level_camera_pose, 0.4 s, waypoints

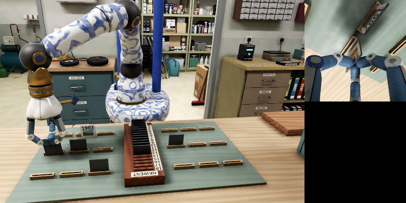R -297 352 529, 1 100 -6, 22 -6 -97, 4, tips 0 -13 133, 9 5 132, -6 3 134. Base. Camera 414, 1 37 93, 100 -2 0
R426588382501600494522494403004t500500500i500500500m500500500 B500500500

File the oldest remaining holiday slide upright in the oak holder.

R435573381502600494521493403000t500508495i489493493m507496492
